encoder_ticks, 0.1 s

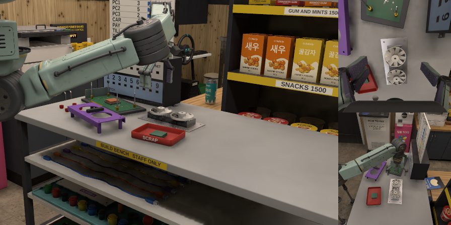R joints 43 110 -82 86 110 -98 -48, 765 29 124, 0 1 -100, 100 7 0, 112. Torso joints 618. Base. Camera -123 -876 400, 69 66 -29, 70 -72 4
2541,3303,1111,3032,3303,934,1505,112,618,0,0,2048

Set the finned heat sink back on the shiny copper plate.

2587,3279,1103,3031,3274,937,1423,112,619,0,0,2048
